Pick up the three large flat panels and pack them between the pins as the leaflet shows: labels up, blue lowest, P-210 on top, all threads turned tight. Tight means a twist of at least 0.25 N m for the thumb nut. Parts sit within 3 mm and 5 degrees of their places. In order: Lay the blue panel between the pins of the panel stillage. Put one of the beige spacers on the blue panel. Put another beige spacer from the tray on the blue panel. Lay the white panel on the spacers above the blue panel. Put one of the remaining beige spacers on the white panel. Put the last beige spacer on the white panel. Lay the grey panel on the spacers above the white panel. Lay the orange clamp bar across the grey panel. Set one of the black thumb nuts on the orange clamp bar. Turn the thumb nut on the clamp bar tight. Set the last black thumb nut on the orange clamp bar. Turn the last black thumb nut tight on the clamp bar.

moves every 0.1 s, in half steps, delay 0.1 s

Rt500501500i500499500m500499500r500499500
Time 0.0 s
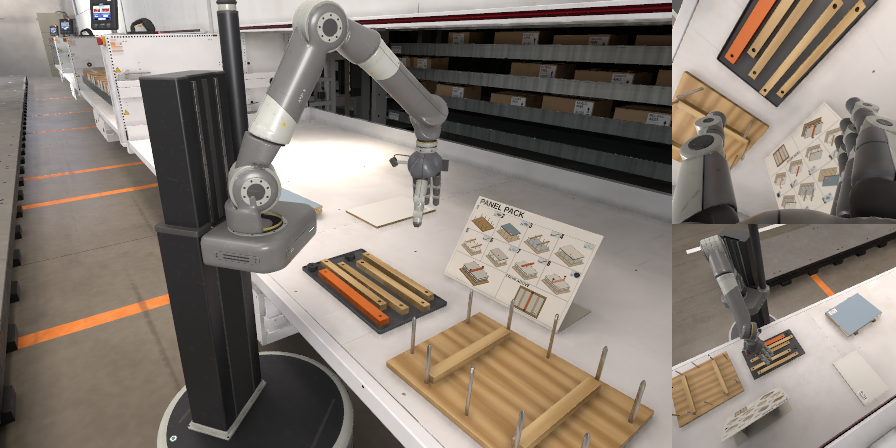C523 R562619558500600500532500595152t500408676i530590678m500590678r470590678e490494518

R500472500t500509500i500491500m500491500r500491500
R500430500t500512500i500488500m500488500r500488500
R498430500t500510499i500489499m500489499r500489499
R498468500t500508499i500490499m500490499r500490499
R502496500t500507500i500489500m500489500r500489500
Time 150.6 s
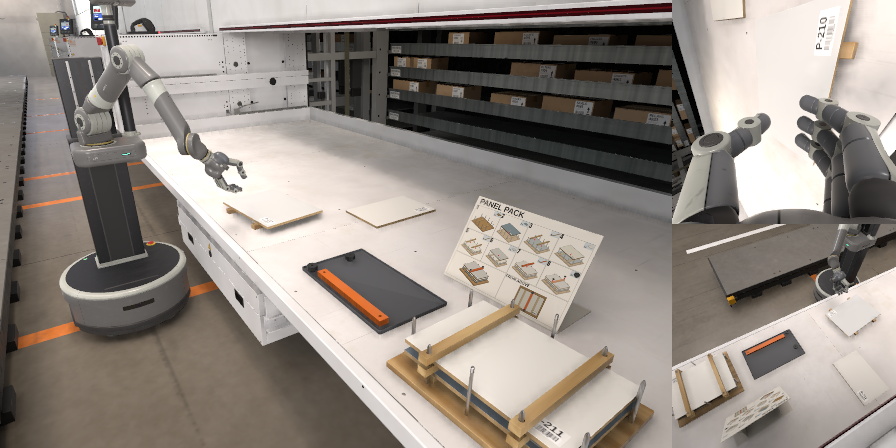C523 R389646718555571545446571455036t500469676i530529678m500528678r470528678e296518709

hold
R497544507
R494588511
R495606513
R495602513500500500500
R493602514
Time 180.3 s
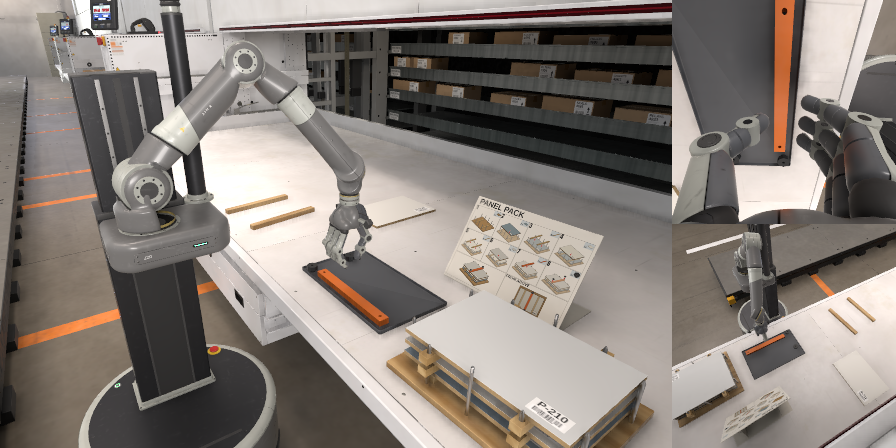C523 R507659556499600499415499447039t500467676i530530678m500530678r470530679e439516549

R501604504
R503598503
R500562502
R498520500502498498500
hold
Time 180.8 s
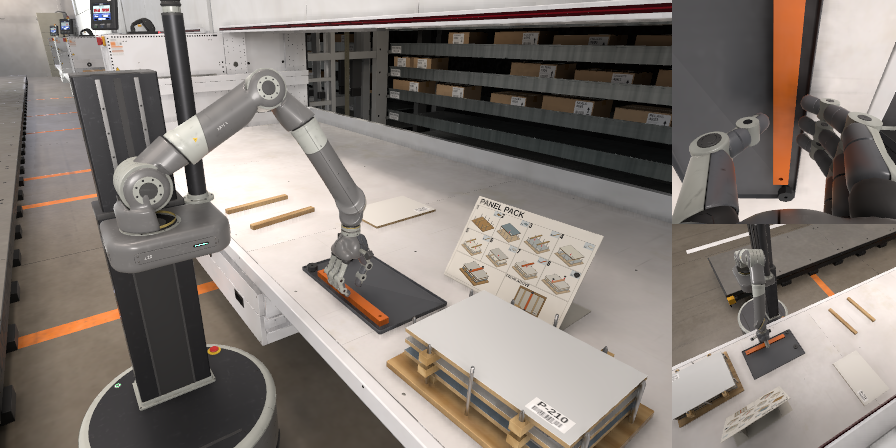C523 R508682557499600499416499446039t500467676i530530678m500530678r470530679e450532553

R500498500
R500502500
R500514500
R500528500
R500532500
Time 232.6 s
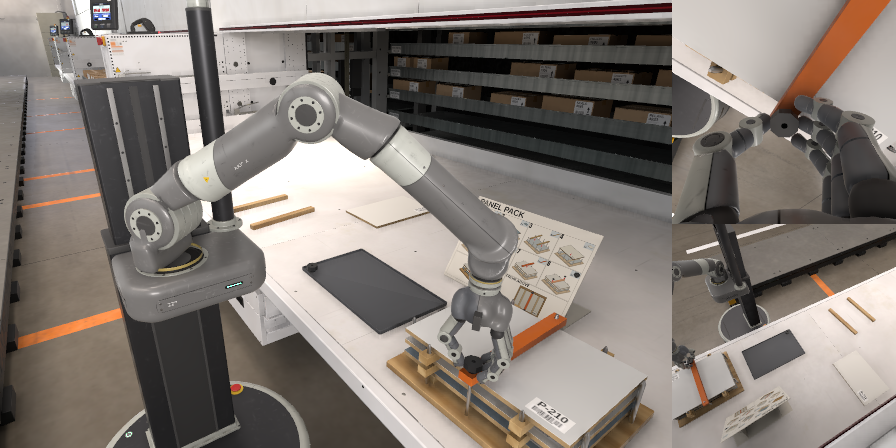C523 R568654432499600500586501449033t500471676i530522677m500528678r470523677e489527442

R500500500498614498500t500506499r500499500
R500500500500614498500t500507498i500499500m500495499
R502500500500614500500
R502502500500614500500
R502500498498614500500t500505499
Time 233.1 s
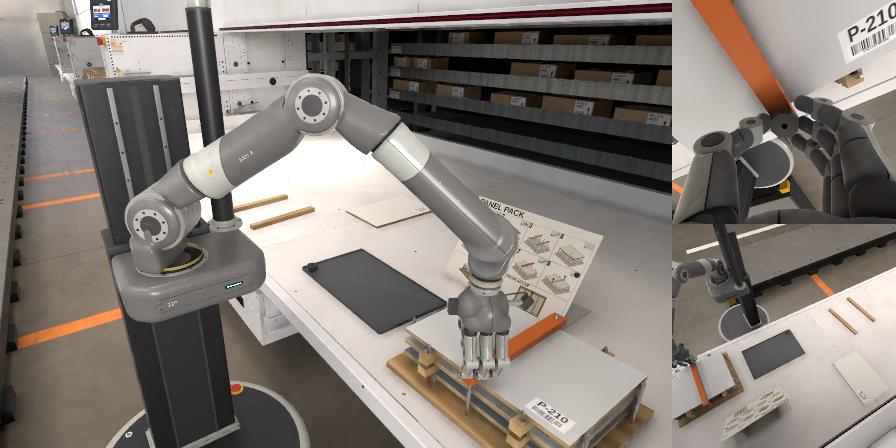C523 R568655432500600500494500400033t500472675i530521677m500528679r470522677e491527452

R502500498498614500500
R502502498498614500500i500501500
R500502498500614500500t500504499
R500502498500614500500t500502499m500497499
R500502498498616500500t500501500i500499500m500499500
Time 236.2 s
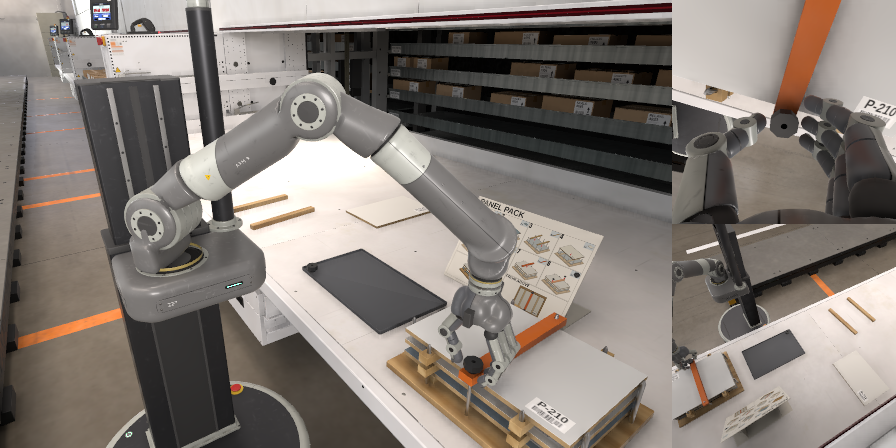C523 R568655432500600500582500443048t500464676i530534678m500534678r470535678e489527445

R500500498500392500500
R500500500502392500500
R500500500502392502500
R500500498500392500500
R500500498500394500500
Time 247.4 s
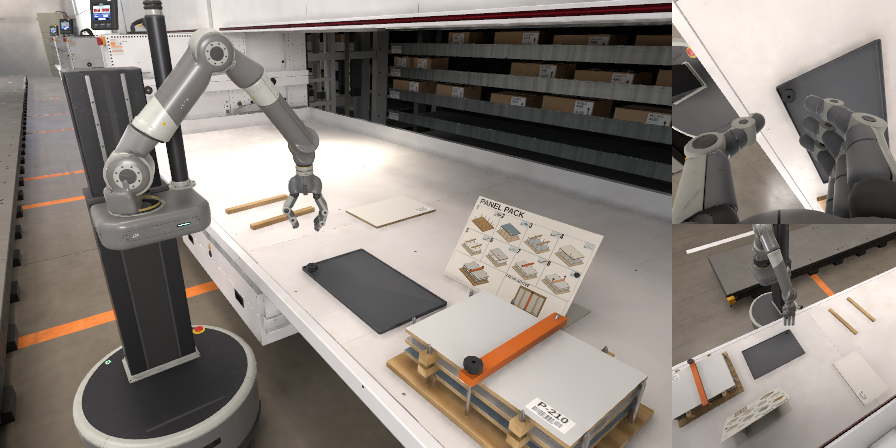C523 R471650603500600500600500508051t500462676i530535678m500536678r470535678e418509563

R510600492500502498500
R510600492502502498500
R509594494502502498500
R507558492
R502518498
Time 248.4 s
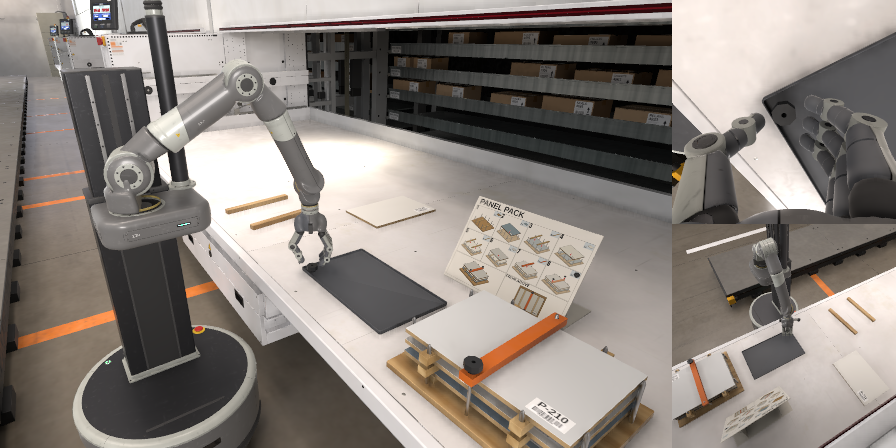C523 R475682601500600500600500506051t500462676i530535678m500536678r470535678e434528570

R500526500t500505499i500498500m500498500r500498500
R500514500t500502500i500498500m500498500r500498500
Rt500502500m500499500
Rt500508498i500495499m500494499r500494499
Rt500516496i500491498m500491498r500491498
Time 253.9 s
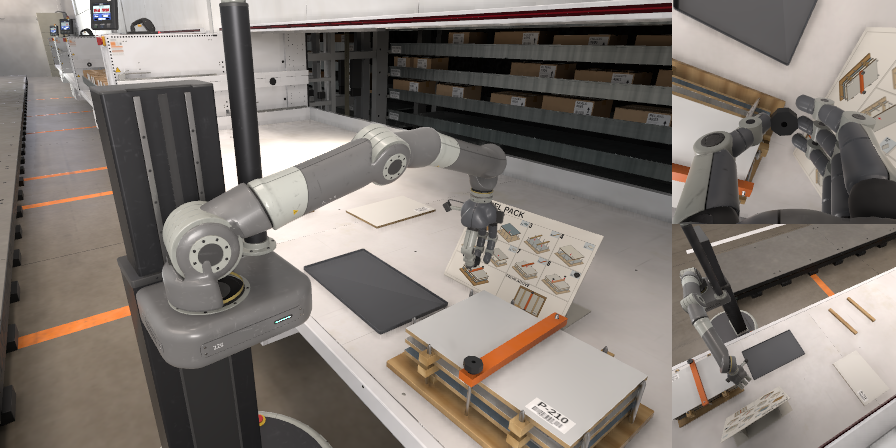C523 R598647531500600500558500581034t500471676i530524678m500528678r470524678e522556471

Rt500504499m500496499 B561500501
B558500502
B555500503
B551500503
B546500502
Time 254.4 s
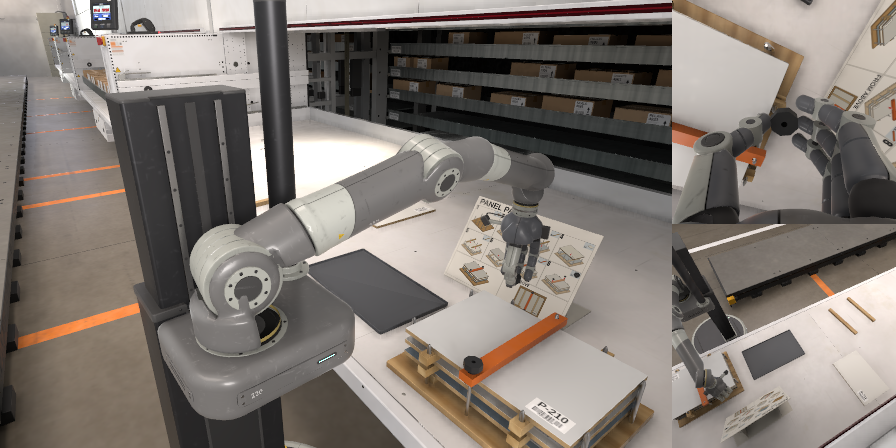C523 R617647506500600500558500582034t500471676i530524678m500528679r470524678e542556445

B541500502
B537500502
B532500502
B526500501
B521500501
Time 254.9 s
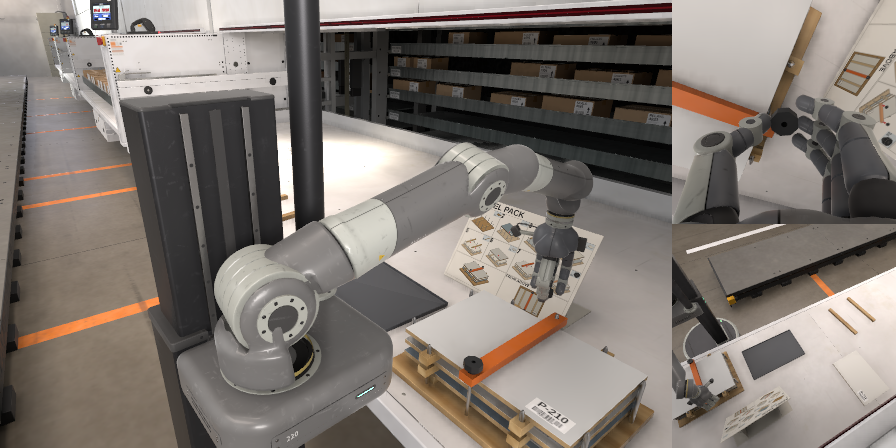C523 R630647489500600500557500582034t500471676i530524678m500528679r470524678e555556428

B516500500
B510500500
hold
hold
hold
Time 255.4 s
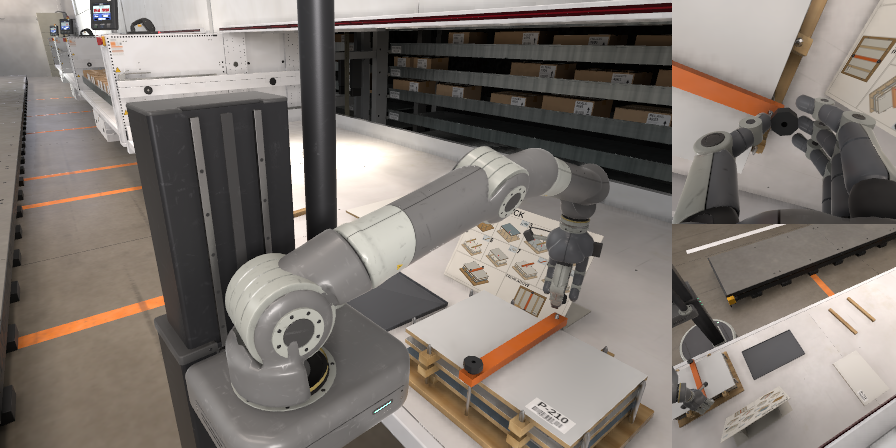C523 R634647484500600500557500582034t500471676i530524678m500528679r470524678e559556422

hold
R500500498500460500500
R498500498500422500500
R498502498500410500500
R498502498500408500500
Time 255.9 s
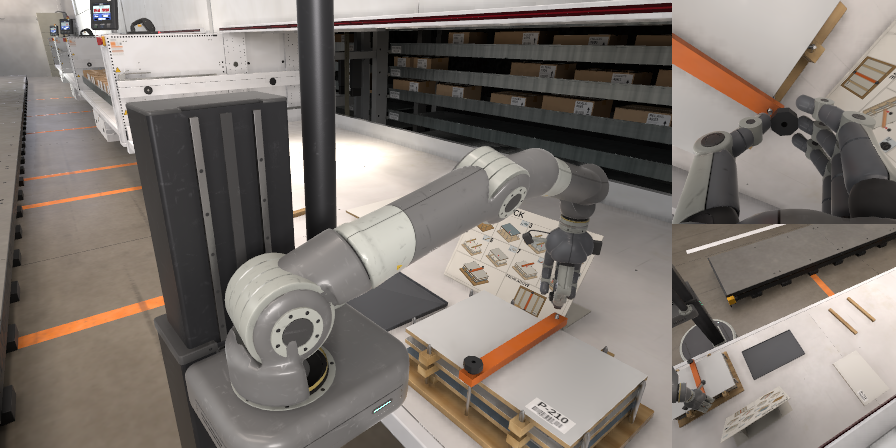C523 R634647483500600500531500595034t500471676i530524678m500528679r470523678e560556421

R498502498500408500500
R498500498500408500500
R498500498500408500500
R498502498500410500500
R500502498500410500500
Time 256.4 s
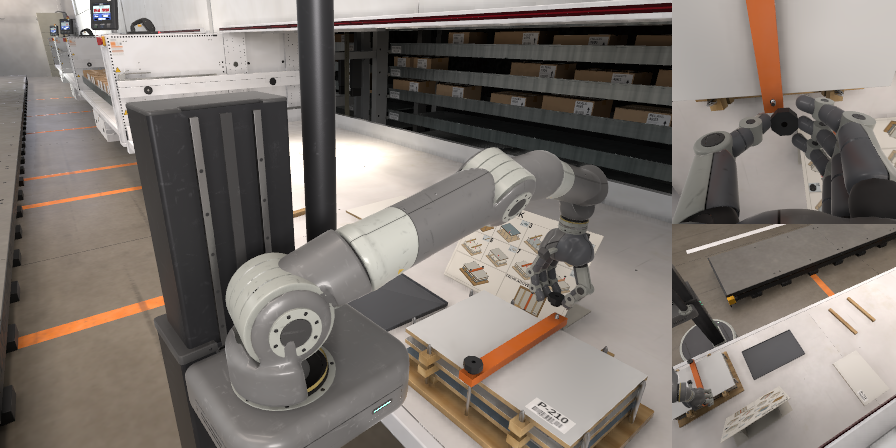C523 R633647483500600500446500584034t500471676i530524678m500528679r470523678e561556419

R499502496500408500500
R498500498500408500500
R498500498500416498500
R498500500500448500500
R500500498500482500500
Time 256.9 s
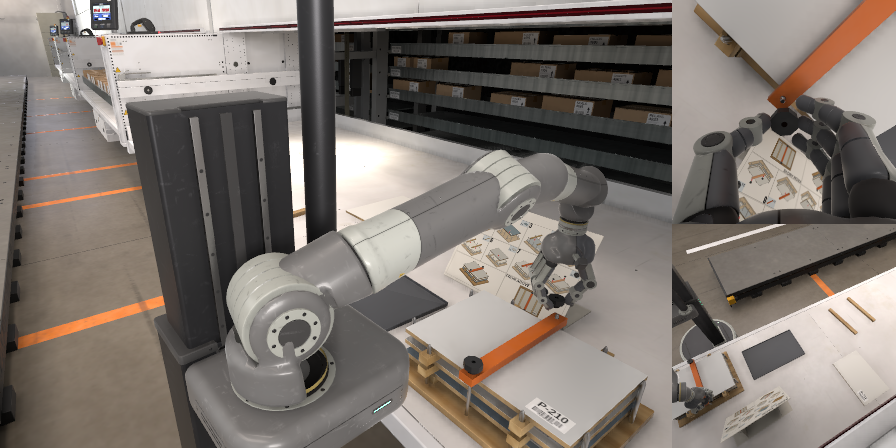C523 R633648483500600500401500514034t500471676i530524678m500528679r470523678e562556417

hold
R500498500
hold
R500500498500500500500
R498506482
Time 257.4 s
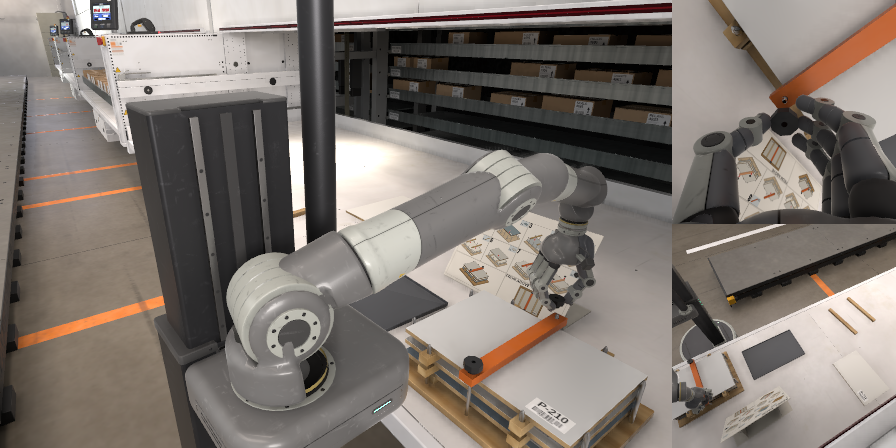C523 R633648483500600500400500506034t500471676i530524678m500528679r470523678e562556417

R500510469
R499512476
R498514492
R500514498
R500514498
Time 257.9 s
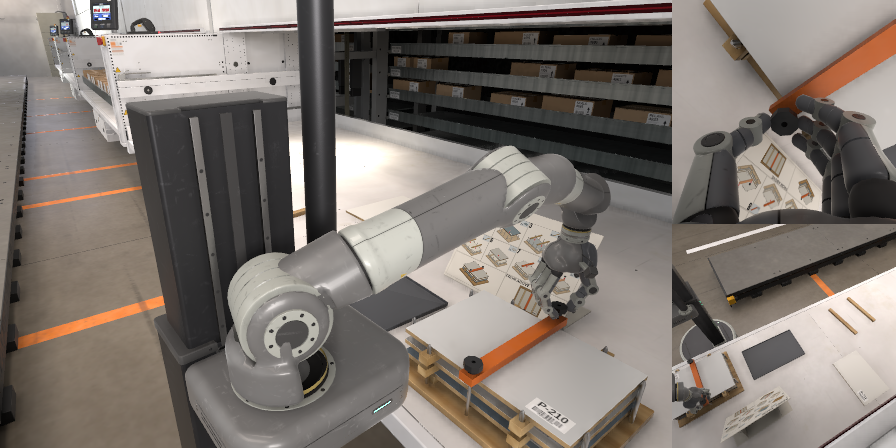C523 R633651478500600500400500506034t500471676i530524678m500528678r470523678e563554413

hold
hold
R500502500500542500500
R500500500500584500500e491492514
R500500500500600500500
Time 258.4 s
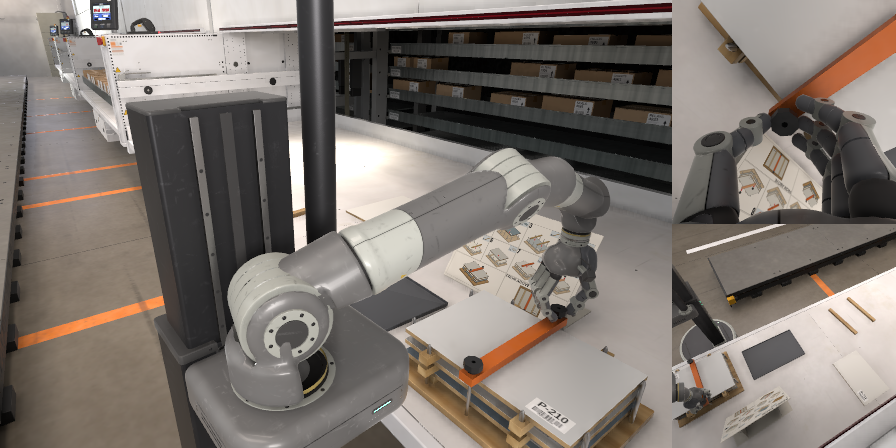C523 R633653478500600500402500518034t500471676i530524678m500528678r470523678e564555413

R500500500500602500500
R500500500500600500500
R500502500500600500500
R500500500500600500500
R500500500500600500500
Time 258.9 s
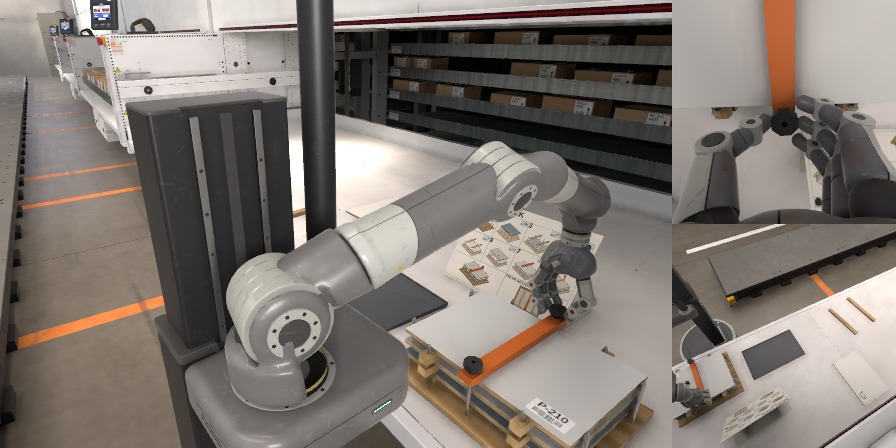C523 R633653478500600500459500591034t500471676i530524678m500528678r470523678e561553417

R502502500500600500500
R500500500500600500500
R500500500500600500500
R500502500500600500500t500505499
R500500500500600500500
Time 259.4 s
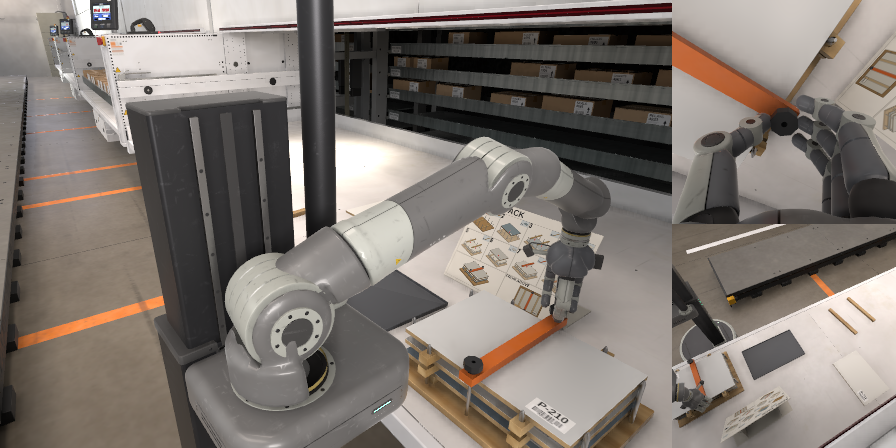C523 R633653478500600500551500586034t500471676i530524678m500528678r470523678e559551420

R500500500500600500500
R500502498500600500500
R500502498498600500500
R500502500498602500500
R500502500500602498500t500504499
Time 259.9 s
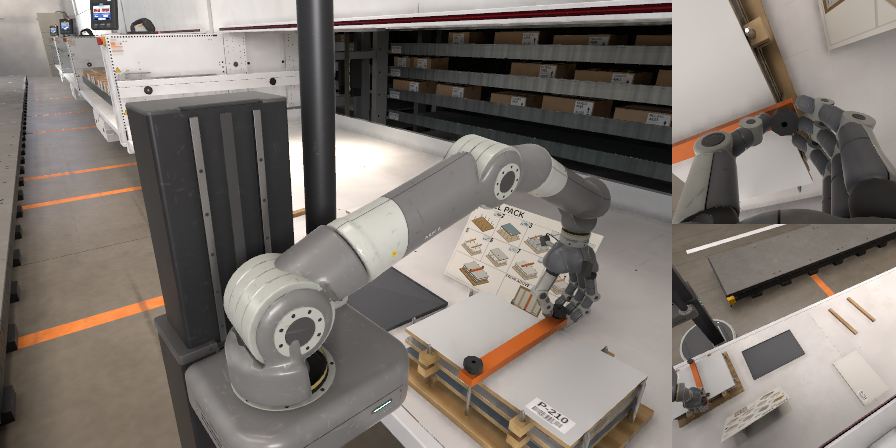C523 R632653478500600500600500508033t500471676i530524678m500528678r470523678e556551424

R500500498500598498500
R500500500500590500500m500496500
R500502500500584500500
R500502500500590500500
R500502500500600500500t500503499
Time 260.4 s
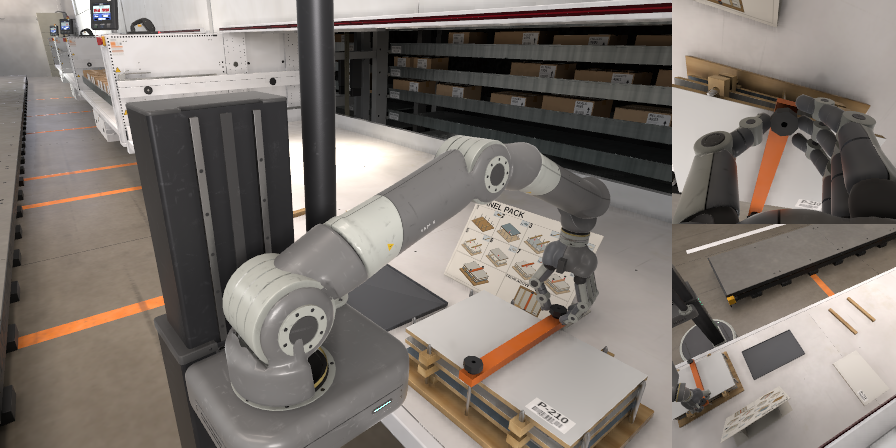C523 R632653478500600500568500426034t500471676i530524678m500528679r470523678e554551428

R500502500500604500500m500496499
R498502500500604500500r500501500
R498502500500604500500
R498502500500604500500
R500502500500604500500t500502500m500498500
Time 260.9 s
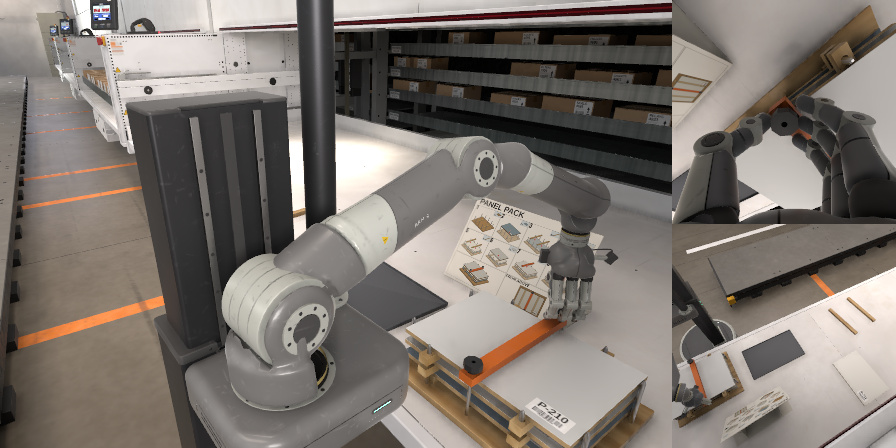C523 R632653478500600500477500403034t500471676i530524678m500528679r470524678e551552432

R500502500500604500500t500501500m500499500r500499500
R500502500500596500500t500499500i500501500m500501500r500501500
R498502500500556500500t500497500i500503500m500503500r500502500
R498502500500518500500t500496500i500505500m500504500r500504500
R500500500t500494500i500508500m500506500r500508500
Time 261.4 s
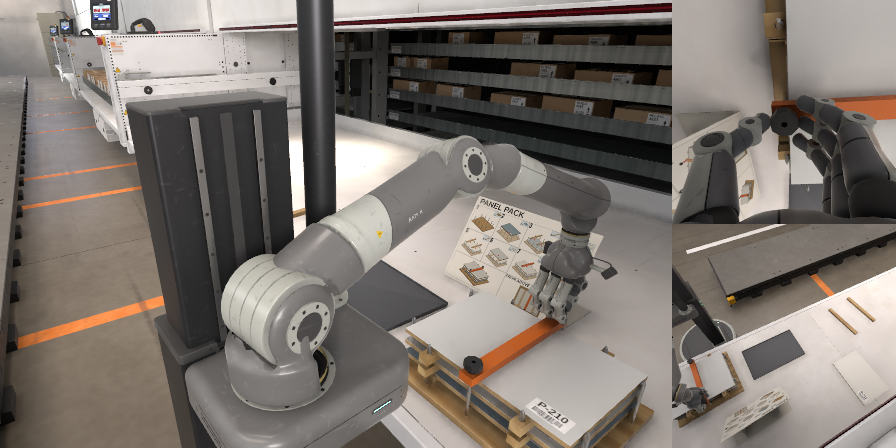C523 R632653478500600500412500453037t500469676i530525678m500530679r470525678e548553436

Rt500494499i500508500r500508500
Rt500496499m500502499r500506500
R500498500500480500500
R500498500500438500500
R500498500500406500500
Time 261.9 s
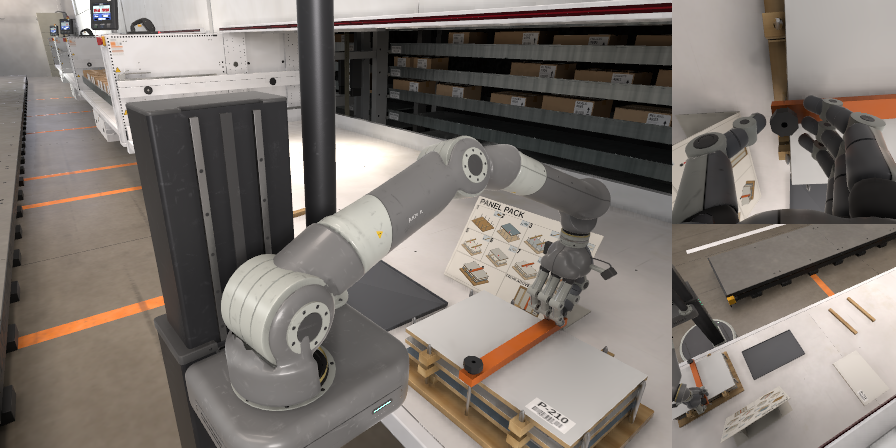C523 R632653478500600500414500448048t500463676i530534678m500535678r470534678e548553436

R500500498500396500500
R500500500500396500500
R500500500500396500500t500501500
R500498500500396500500
R500498498500396500500
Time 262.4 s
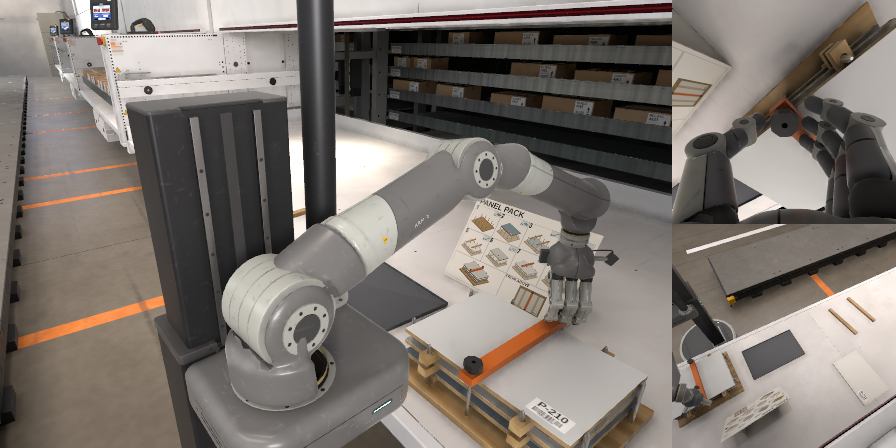C523 R633653478500600500493500400048t500463675i530534678m500535678r470534678e551552432

R498498500500396500500
R498500500500396500500
R498500498500396502500
R500500498500396502500
R500500498500396500500
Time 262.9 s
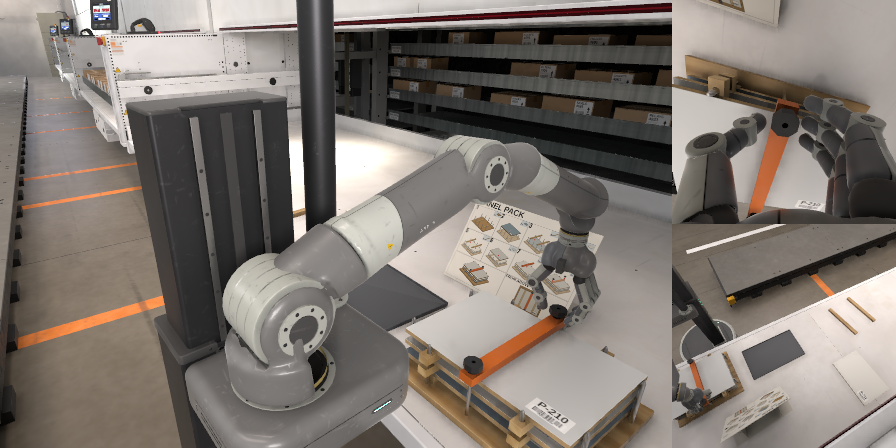C523 R632653478500600500580500440048t500463675i530534678m500535678r470534678e554551427

R500500498500396500500
R500498500500398500500
R502500500500400500500
R500500500500400502500
R500500498500400502500
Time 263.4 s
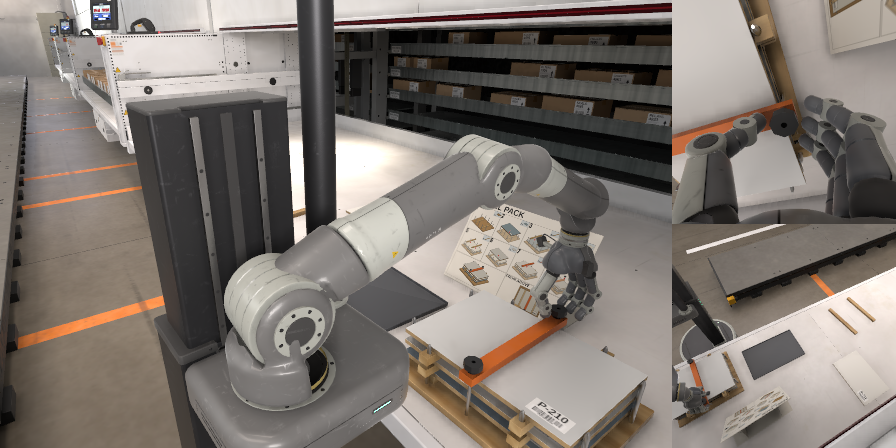C523 R632653478501600500594499534048t500463675i530534678m500535678r470534678e557551423

R500500498500402500500
R500498500500402500500
R500498500500400500500
R500500500500400500500
R500500500500400500500
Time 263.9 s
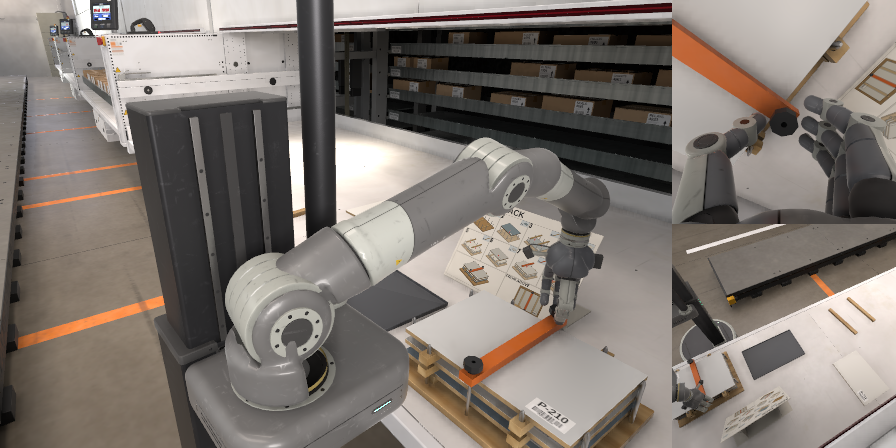C523 R632653478500600500526500597048t500463675i530534678m500535678r470534678e560552419

R500498500500400500500
R500498500500400500500t500501500i500498500m500498500r500498500
R502500500500402500500t500509500i500495500m500495500r500495500
R500502500500402500500i500495500e514514481
R500500500500420500500t500504500i500495500m500495500r500495500e517516474
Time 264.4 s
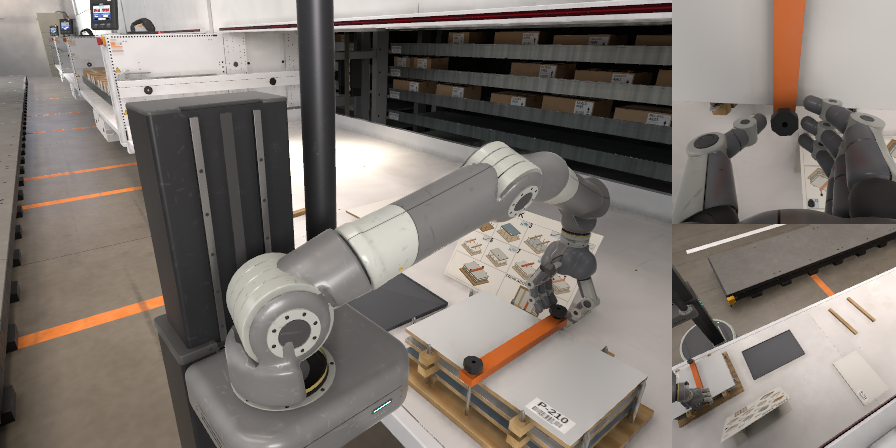C523 R633653478500600500436500577044t500465675i530532678m500533678r470532678e562553416

R502498498500460500500i500495500m500495500r500495500
R500498500500508500500t500502500i500499500m500499500r500499500
R498500500500558500500t500510497i500497499m500494498r500497499
R500500498500590500500t500515495i500495498m500492497r500495498
R498500500500600500500t500514495i500494498r500494498
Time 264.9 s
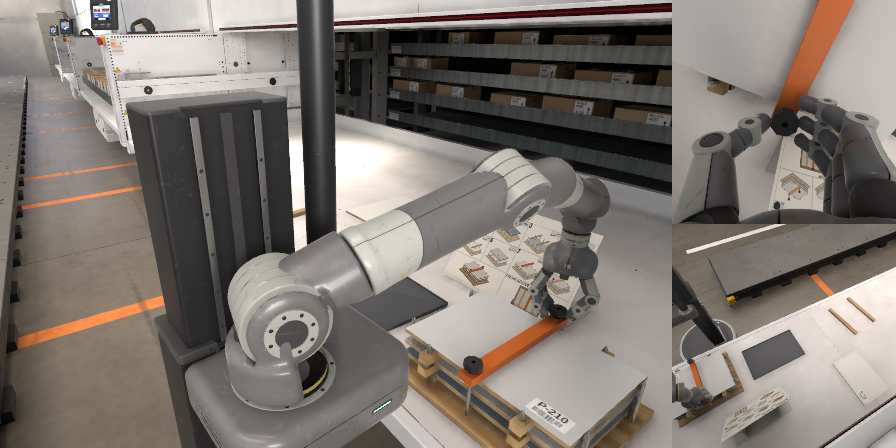C523 R633653478500600500424500565035t500471675i530527678m500529678r470527678e564555413

R498498500500600500500t500514496i500494499m500490498r500494499
R497498503500600500500t500513497
R497498505500600500500t500511497i500498500r500498500
R497498505500600500500t500509497i500501500r500501500
R499500504500600500500t500508498m500493499r500502501
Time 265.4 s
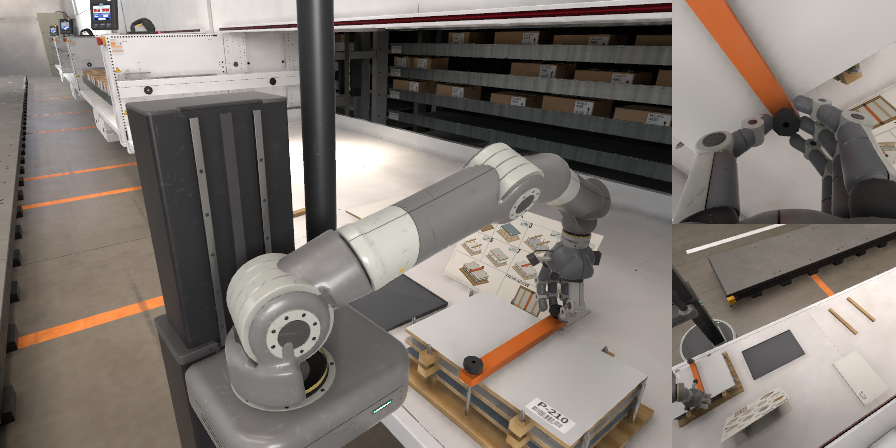C523 R633653477500600500510500600032t500474675i530520676m500529678r470520676e562553416

R499500506500600498500t500505499i500503501m500494499r500503501
R499500504500600498500t500505499i500503501m500495499r500503501
R499500504500600500500t500505499i500503501m500495499
R501500504502600500500t500504499r500502501
R502500502502600500500
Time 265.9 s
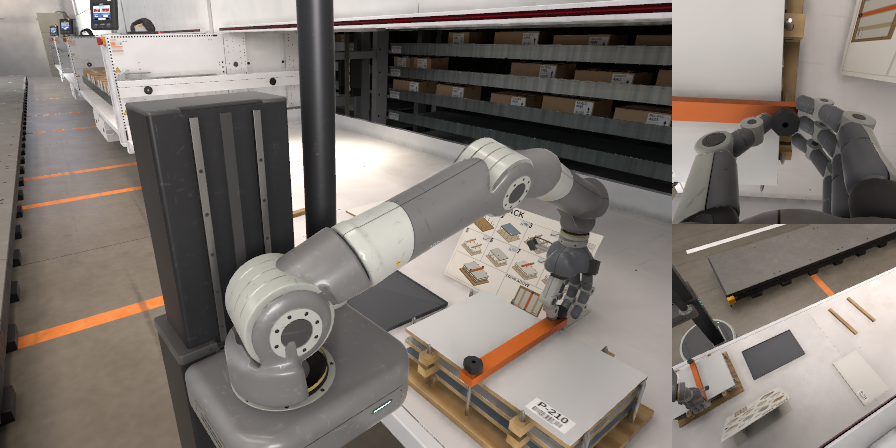C523 R632653478500600499587500549033t500473676i530523677m500529678r470523677e559552420

R500500502500600500500i500501500m500496499
R500500502500600500500r500501500
R502500502500600498500
R502500502500602498500
R502500502500604498500
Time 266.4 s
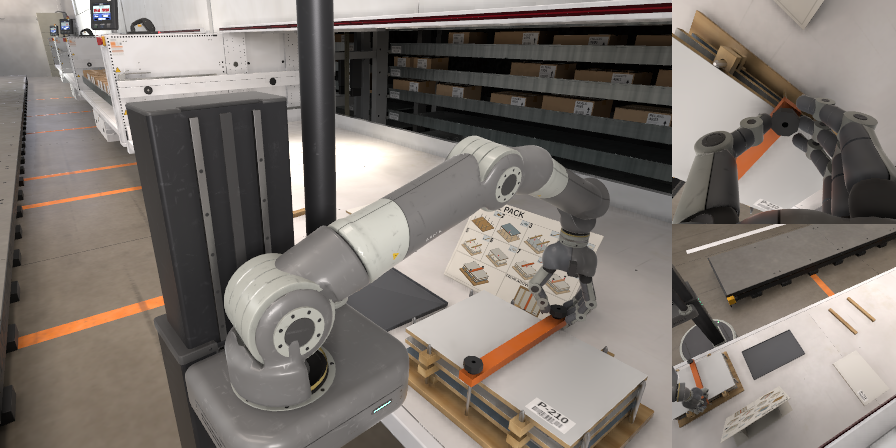C523 R632653478500600500590500457033t500472676i530524677m500529678r470524678e557551423

R502500500500604500500t500506498i500499500m500495499r500499499
R502500500500604500500
R502500500500604498500r500499500
R502500500500604498500m500494499
R502500498500604500500
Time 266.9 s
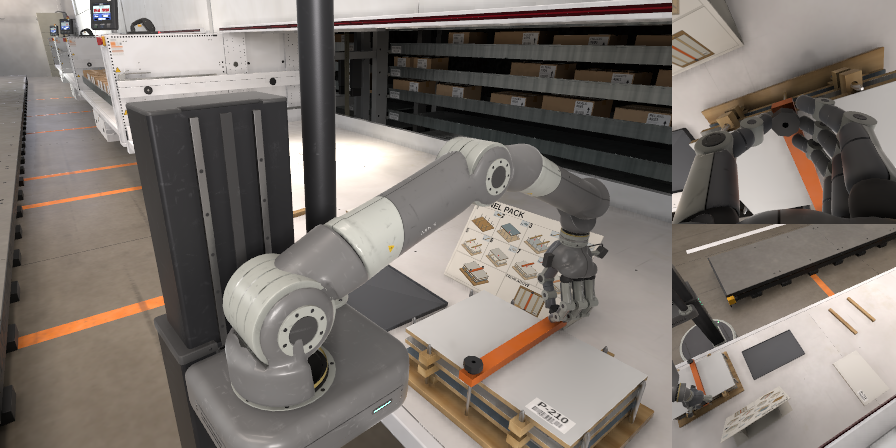C523 R632653478500600500512500401033t500473676i530524677m500529678r470524677e554551428

R502500498500606500500
R500500498500606500500t500503499m500497499
R500500498500604500500t500501500m500501500
R500500498500586500500t500499500i500502500m500502500r500502500
R500500498500546500500t500497500i500503500m500503500r500504500
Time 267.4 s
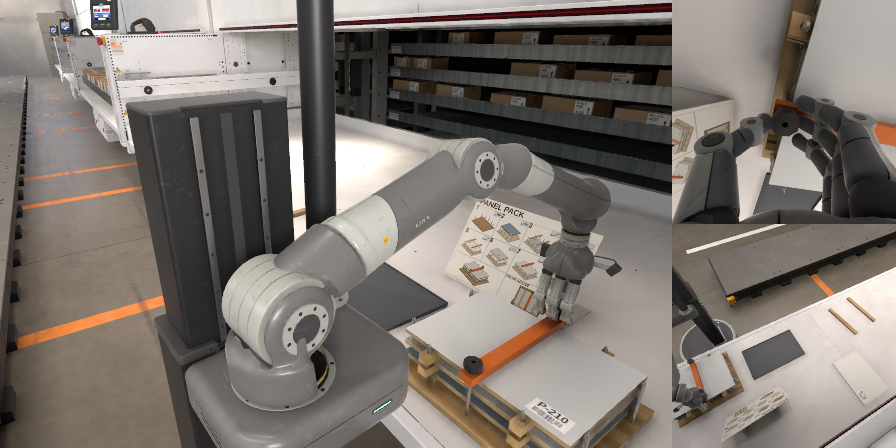C523 R633653478500600500423500436034t500472676i530523677m500529678r470523677e551552432

R500500498500514500500t500496500i500505500m500504500r500505500
R500500500t500492500i500508500m500506500r500508500
Ri500507501m500503500r500507501
Ri500505501
R498500500500470500500t500498500i500503500r500503500
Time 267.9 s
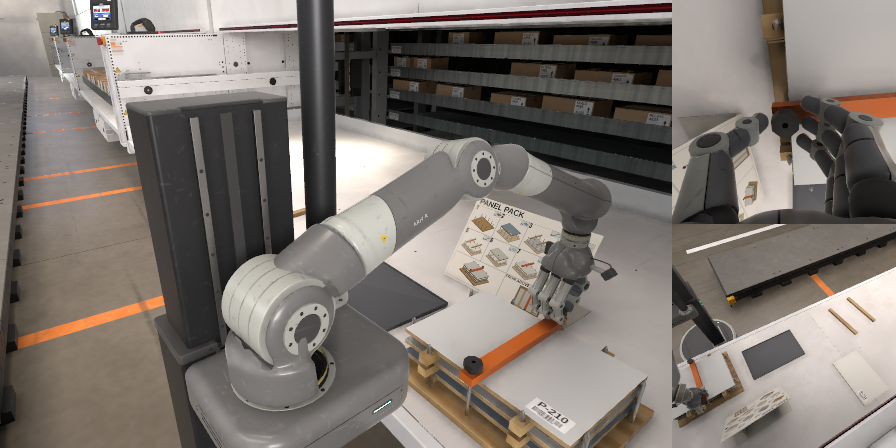C523 R633653478500600500411500454047t500465676i530531677m500535679r470531678e551553433

R498500500500428500500i500502500
R498498500500404500500
R500498500500396500500
R500498498500394500500
R500500498500396500500
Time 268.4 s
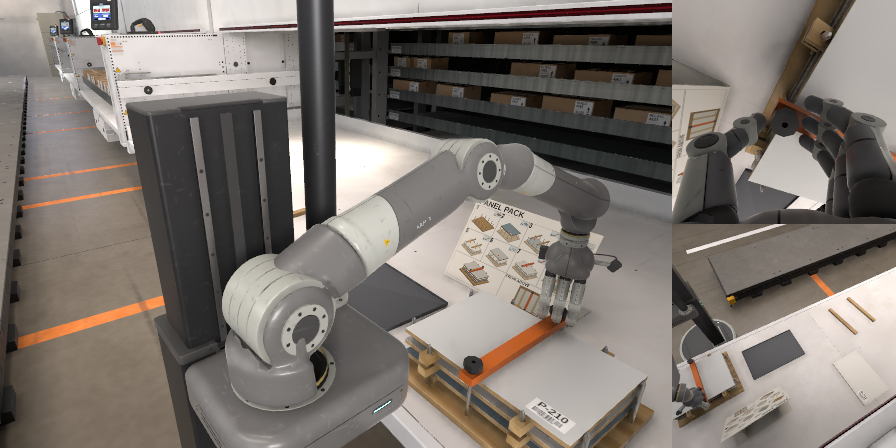C523 R633653478500600500458500409049t500463676i530534678m500535679r470534678e552552430

R500500500500396500500m500499499
R498500500500396500500
R500500498500396500500
R500498498500396500500
R500498500500398502500
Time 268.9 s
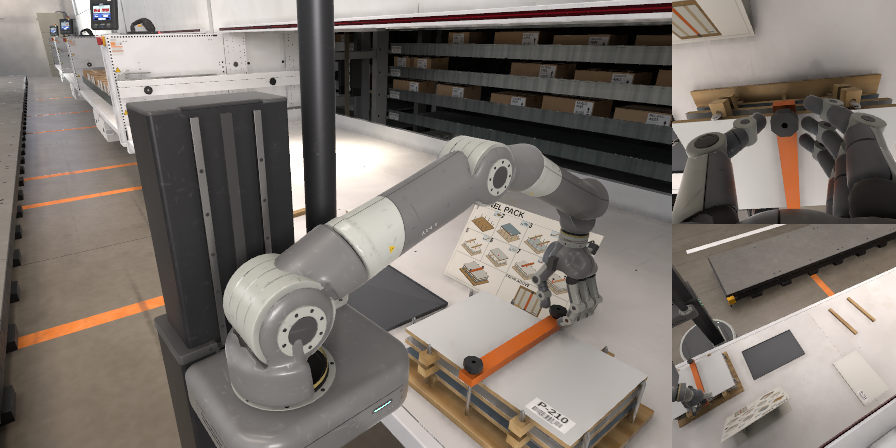C523 R632653478501600500554499416047t500463676i530534678m500534678r470534678e555551426

R498500500500398502500
R500500498500398500500
R500500498500400500500
R500498500500402500500
R500500500500400500500
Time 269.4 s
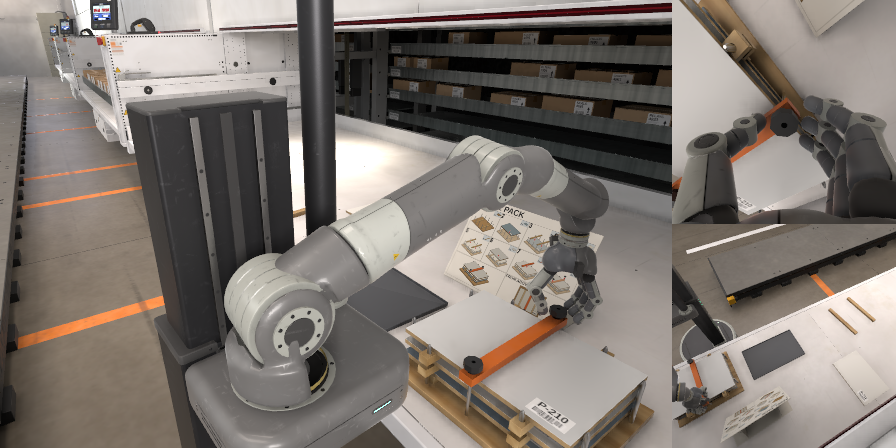C523 R632653478501600500600499498047t500463676i530534678m500534678r470534678e558551422

R500500498500400500500
R500500498500402500500
R500500500500400502500
R500500500498400500500
R500498498500402500500
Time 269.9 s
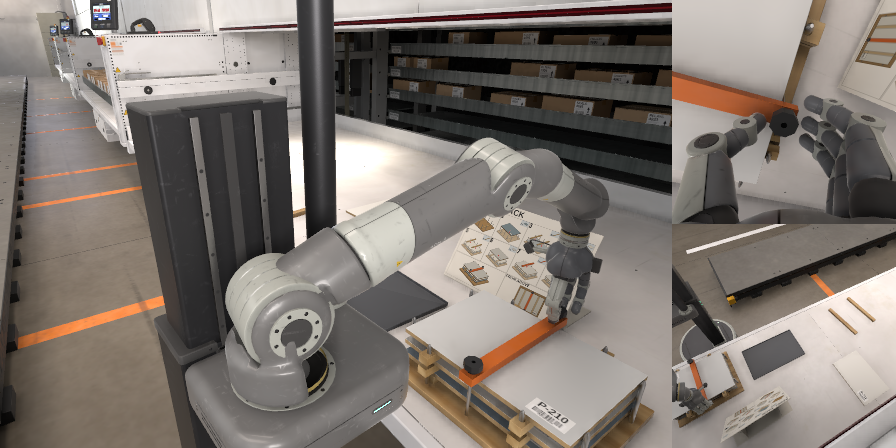C523 R632653478500600500559500581047t500463676i530534678m500534678r470534678e560552418

R500498500500400500500
R502500498500400500500
R500500500500400500500e513510485
R500500500500400500500t500502500i500498500m500498500r500498500
R502500500500402500500t500505500i500495500m500491500r500496500e513514483
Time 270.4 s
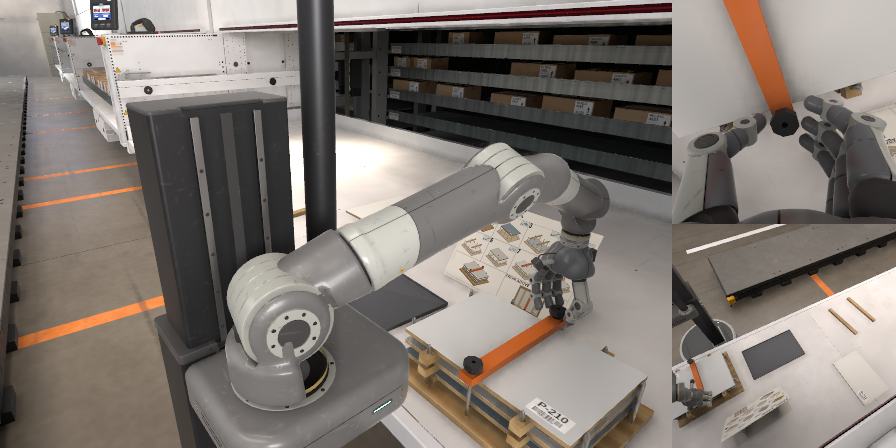C523 R633653478500600500467500594047t500463676i530534678m500534678r470534678e562553415

R500500502500402500500m500496500r500496500e513516483
R500498500500424500500t500505500i500495500m500496500r500496500e513516483
R500500498500464500500t500505500i500496500m500501500r500496500
R500500498500514500500t500505500i500496500r500496500e495494507
R498500500500564500500r500496500e485482526
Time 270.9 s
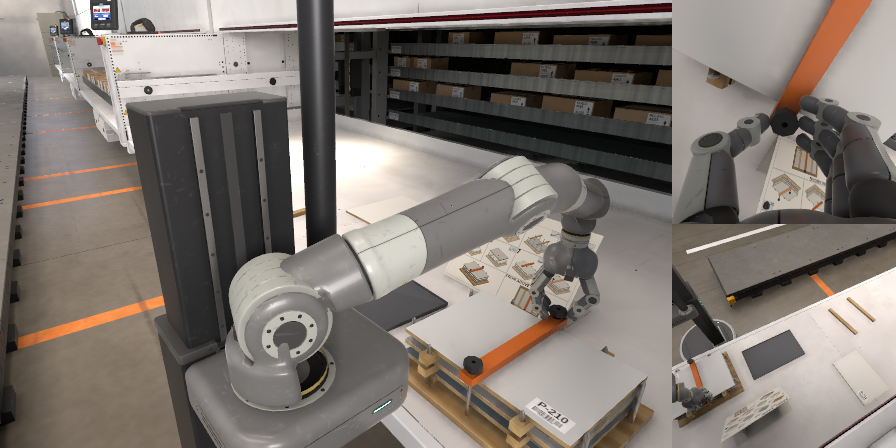C523 R633653478500600500413500548038t500469676i530528678m500531678r470529678e565557410

R498498502500592500500t500506498i500498499m500495499r500498499
R498498500500600500500t500514495i500495498m500491498r500495498
R498500498500600500500t500516494i500494498m500491498r500495498
R498498500500600500500t500512496i500496499r500497499
R497498503500600500500i500497500m500491498r500497500
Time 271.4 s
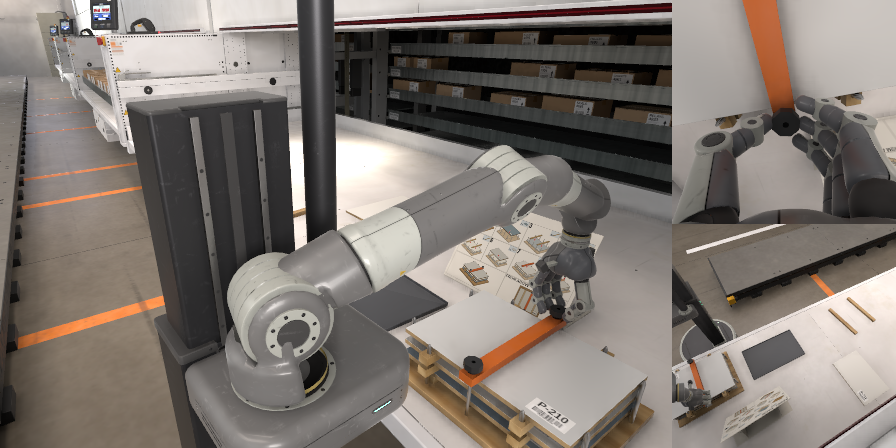C523 R633654477500600500474500596032t500474675i530522676m500529678r470523676e563554415

R497498505500600500500t500510497r500499500
R497498505500600500500t500509498i500500501r500500501
R499498504500600500500t500508498m500493499r500501501
R499498504500600500500t500507498i500502501m500494499r500502501
R499498504500598498500t500506498m500495499
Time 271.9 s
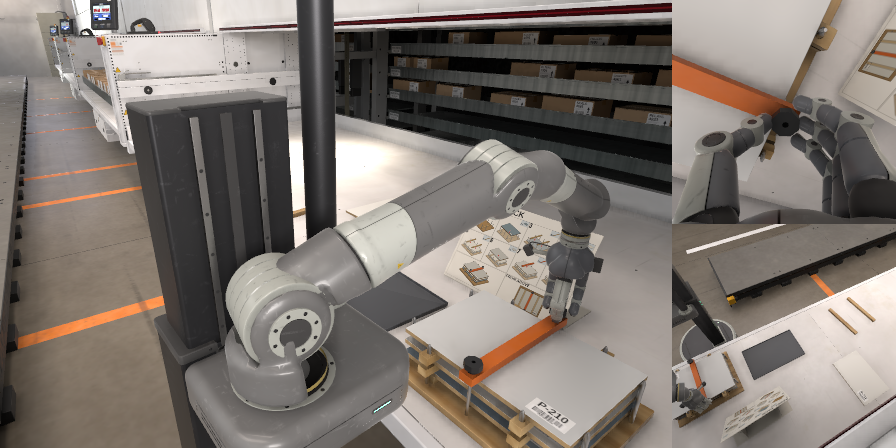C523 R632654477500600500564500577032t500473675i530520677m500529678r470522677e560552418

R501498504500598498500t500505498i500502500r500502500
R501500504500600500500t500505499i500502500m500496499
R501500504500600500500
R502498502500600500500t500506498
R502500502500600498500t500507498m500495499
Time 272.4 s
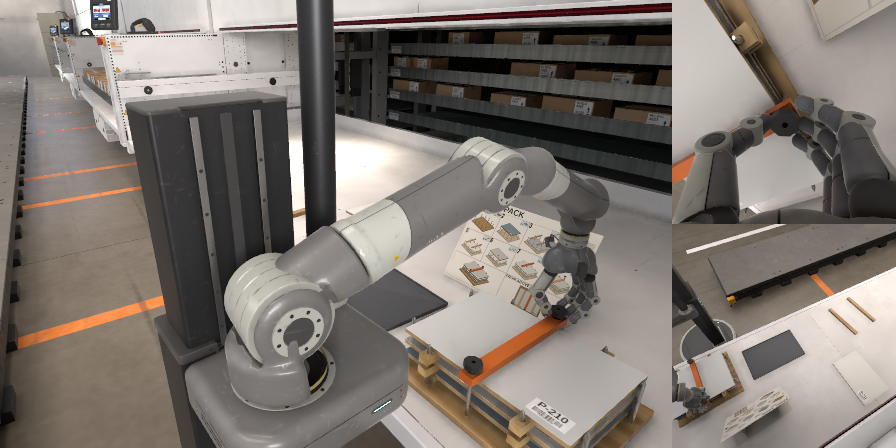C523 R632654478500600500600500492033t500472676i530523677m500529678r470524677e558551422

R502500502500604498500i500499500r500499500
R502498502502604498500t500508498
R502500502502604500500t500507498
R504500501500604500500m500494499
R504500499500604500500
